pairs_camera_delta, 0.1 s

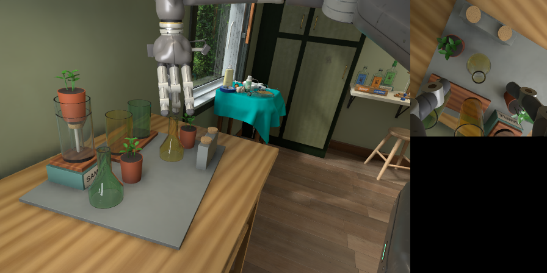R -88 -105 733, -2 90 44, 18 43 -88, 90, tips 0 -58 176, 30 125 157, 0 55 179, -30 125 157. Camera 413, 10 -90 -42

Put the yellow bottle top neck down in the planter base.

position x=-2 y=+16 z=+8 rotation rx=+0.0 ry=+0.0 rz=+0.1 grip=-1 thumb thumb_x=+0 thumb_y=+0 thumb_z=+0 index index_x=+0 index_y=+0 index_z=+0 middle middle_x=+0 middle_y=+0 middle_z=+0 ring ring_x=+0 ring_y=+0 ring_z=+0
